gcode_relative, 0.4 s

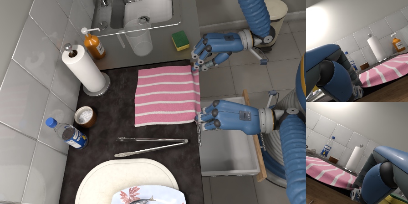R 618 -145 919, 72 14 -68, 68 0 73, 0, tips 26 55 198, 32 77 199, 11 70 108, -18 67 96. L 621 117 921, 72 -15 -67, -68 1 -73, 0, tips 26 -56 197, 31 -79 199, 11 -72 102, -18 -68 90. Camera 645 490 1774, 18 -48 -86, -98 0 -20

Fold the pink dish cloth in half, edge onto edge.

T1 G91 G1 X0.0 Y-0.1 Z0.0
T1 M100 (thumb) 0.5 3.8 -1.3
T1 M100 (index) 1.2 -2.4 -1.7
T1 M100 (middle) 0.0 0.1 -1.0
T1 M100 (ring) 0.0 -0.1 -1.0
T2 G91 G1 X0.0 Y-0.1 Z0.0
T2 M100 (ring) 0.0 -1.0 0.2
